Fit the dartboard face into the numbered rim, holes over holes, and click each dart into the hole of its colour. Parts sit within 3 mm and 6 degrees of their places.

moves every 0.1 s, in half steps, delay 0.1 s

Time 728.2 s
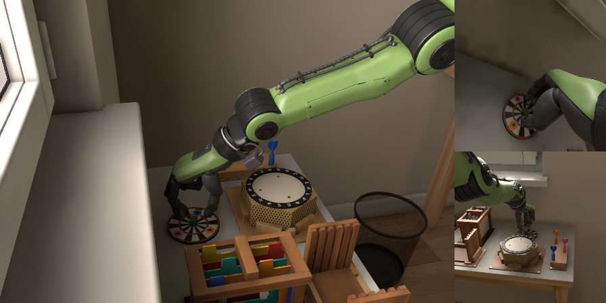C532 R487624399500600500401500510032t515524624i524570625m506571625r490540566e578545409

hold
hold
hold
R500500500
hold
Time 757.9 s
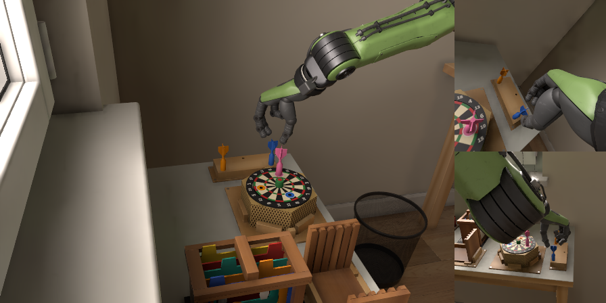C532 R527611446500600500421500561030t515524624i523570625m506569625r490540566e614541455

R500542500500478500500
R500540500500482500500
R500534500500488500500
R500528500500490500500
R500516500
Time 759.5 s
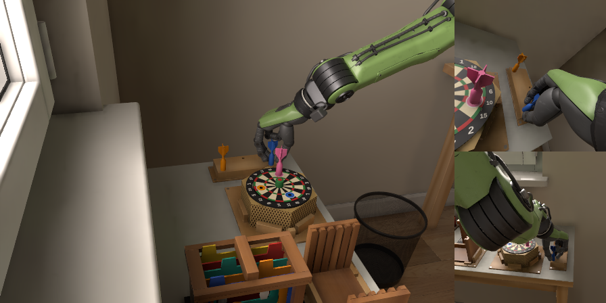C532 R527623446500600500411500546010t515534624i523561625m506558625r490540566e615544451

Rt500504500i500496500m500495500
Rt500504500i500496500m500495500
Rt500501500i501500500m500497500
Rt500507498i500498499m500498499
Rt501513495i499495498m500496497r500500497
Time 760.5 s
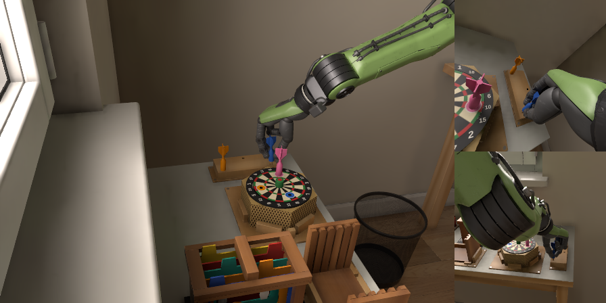C532 R527620445500600500413500549002t515539624i524559626m507553625r490540561e615543452

R499438496500528500500m499495498r500501497
R501436494500532500500t502513495i498490496
R501434487500534500500t502515495m499494497r500501498
R501434484500534500500t503515495i497490496m500497498r500501498
R500438473500524500500i498489496
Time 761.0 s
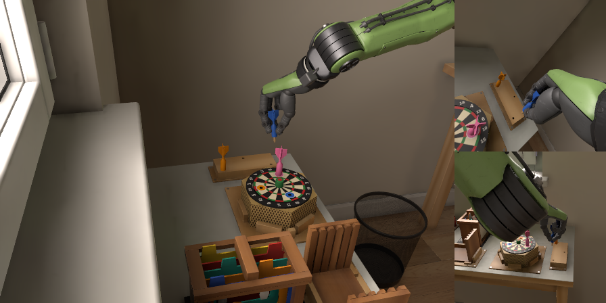C532 R527601443499600500432500573000t514540623i524558626m506550623r490542557e612540456

R504444462500508498500m500498499r500501499
R505458458500490498500
R506476460500476500500t503509497i497490496m500499500
R506490460500468500500t503508497m500500501
R505498458500464500500
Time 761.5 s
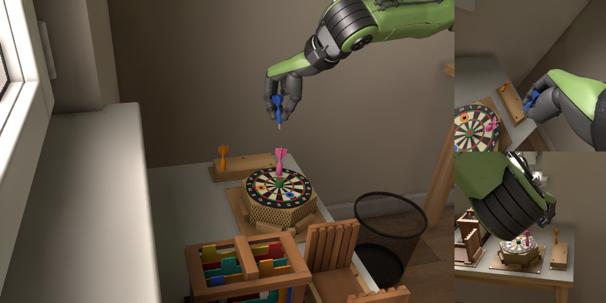C532 R528591434499600500427500568000t514540623i524559626m506550624r490543556e611541455

R504502454500464500500m500501500
R506502450500464500500
R506500443500464500500
R507502439500464500500
R507506435500464500500
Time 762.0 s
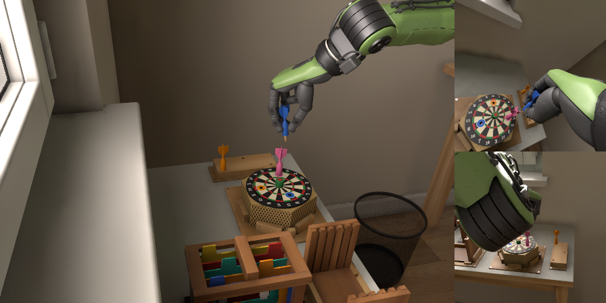C532 R530591421500600500409500541000t514540623i524559625m506550623r490543556e616544452

R507512435500464500500
R508528441500468500500
R506542452500472500500
R505552466500478500500
R504554479498484500500
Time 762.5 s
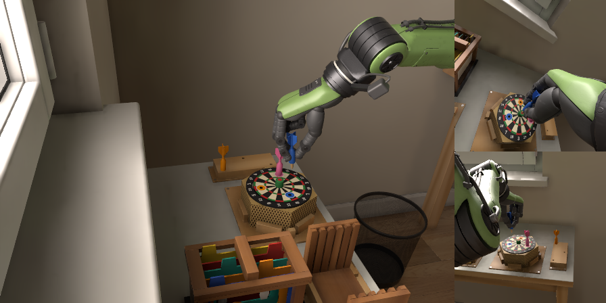C532 R532600406500600500401500511000t514540623i524559626m506550623r490543556e622552438

R504546489498490500500t504508497i498489496m501502501
R501534496
R500520500500498500500
hold
hold
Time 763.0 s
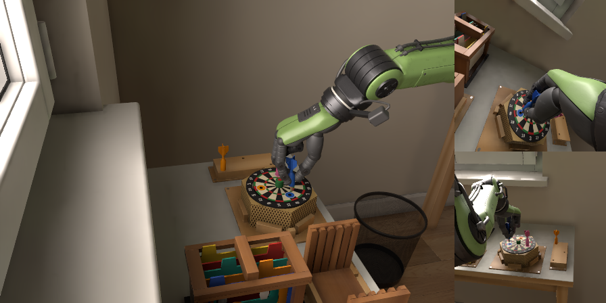C532 R532607405500600500400500506000t515540623i525558625m506550624r490543556e624553435

hold
R500502500498502500500
R498506498494506501500
R498510500492508502500
R500510502494508501500
R501510504494508501500
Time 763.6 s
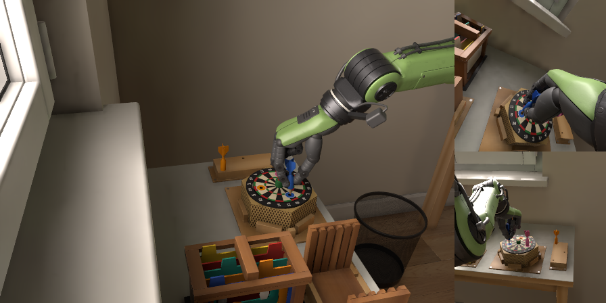C532 R532609405499600496401499511000t515540623i525558625m506550624r490543556e624553435

R500510502492508502500
R500510502494508501500t504508498i497489496m500503502
R500510502494506501500
R498510502
R500510502
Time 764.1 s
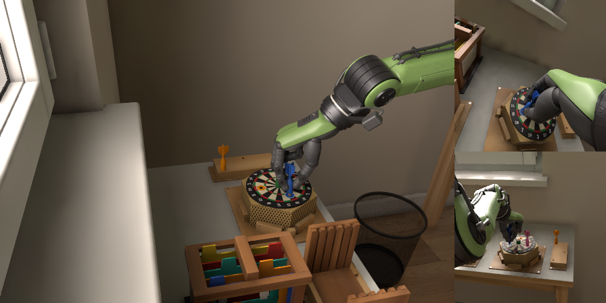C532 R532612405497599490401499516000t515540624i524559626m506551624r490543556e625553435

R500510500
R500510498
R500510500
R500514500t504510496i497487495m500502501
Rt505512496m500501501
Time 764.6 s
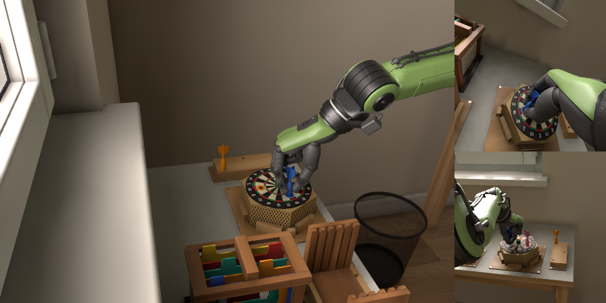C532 R532614405497599490401498516000t515539624i524558625m506550624r490543556e625553434

R500500500t505514495i497487495
hold
Rm500501500
R500502500500500500500
hold
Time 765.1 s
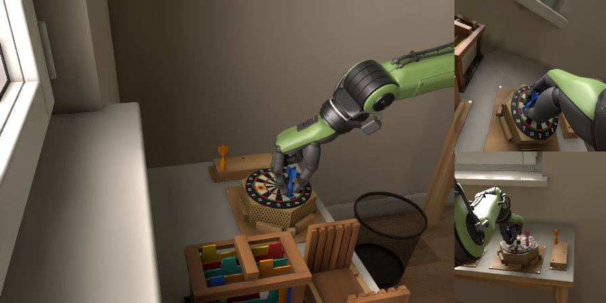C532 R532613405497599490401499516000t515540624i524558625m506550624r490543556e625553434

hold
Rt503509497i498491497
Rt501502499i499498499m500501500
Rt500499500i500501500
Rt500498500i500502500m500503500
Rt500497500i500503500m500505501
R500500500t500495500i500505500m500509501r500500501
Rt500491500i499509499m500515501r500499505
Ri499505500r500497506
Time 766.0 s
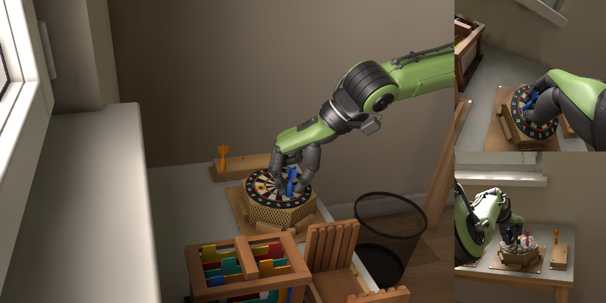C532 R532614405497599490401499516014t515533624i524565625m506560624r490542558e625553434

Ri499501500m501507501r500498507
Rr500499505
Ri500499500m500500501
Rr500500502
Rt500499501
hold
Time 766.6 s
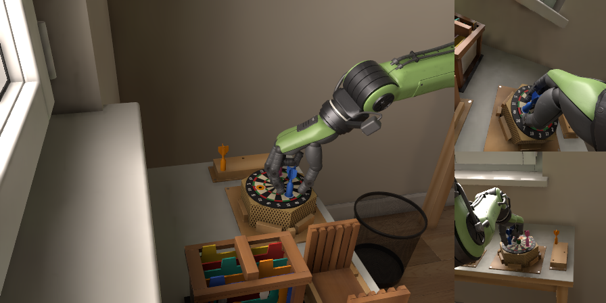C532 R532614405497599490401499516024t515527624i524566625m506567626r490540566e625553434

hold
R500484500t500497500i500503500m500503500
R500466500500502500500
R500452500500506500500
R500448500500506500500
R497454503500508500500
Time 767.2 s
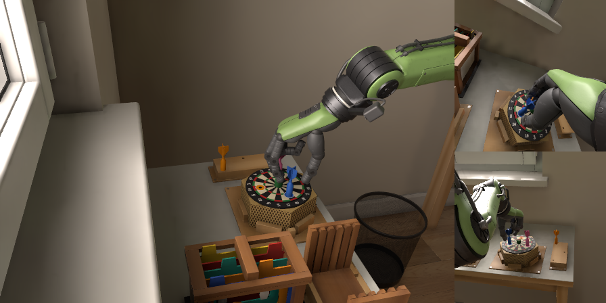C532 R532605405497599490402498519030t515524625i524569625m506570626r490540566e624551438

R492466510500510500500
R478478523502514500500
R462488541504520499500
R445494559503528497500
R435498569505532497500
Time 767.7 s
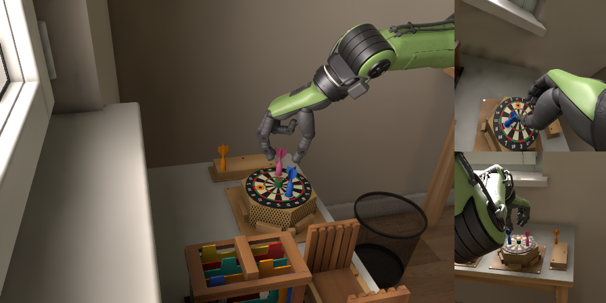C532 R524599414496600492406499535030t515524625i524569625m506570626r490540566e616550442

R430498576505536497500
R429498579505536497500
R434498574505534497500
R441498566505528497500
R451504556503520497500
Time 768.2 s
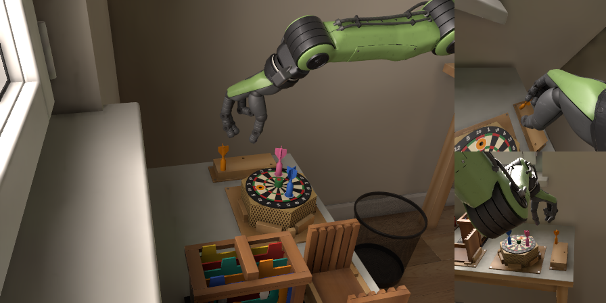C532 R508600431498600497420500560030t515524625i524569625m506570626r490540566e601548442

R463514545504512499500
R478530529504498499500
R487544517504488499500
R495562507502482500500
R498568502500478500500
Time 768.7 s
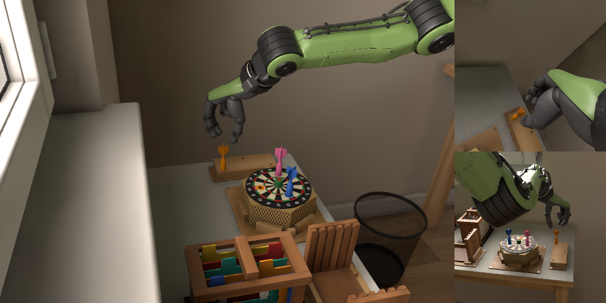C532 R500609439500600500419500559030t515524625i524569625m506570626r490540566e592548439

R500564500500482500500
R500552500500486500500
R500540502500490500500
R502528500500492502500
R502514500
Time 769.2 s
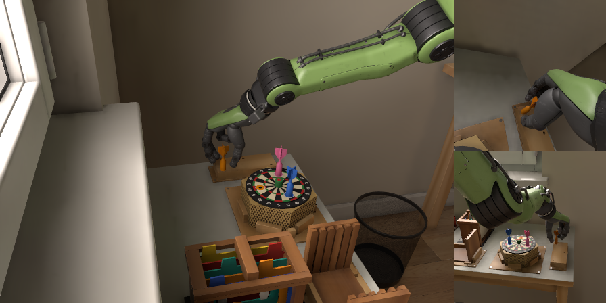C532 R500623439500600500413500548030t515524625i524569625m506570626r490540566e592550435

R500504500
R500500500500500500500
hold
R500500500t500506500i500496500m500495500
Ri500495500m500494500
Rt500506500i500495500m500494500
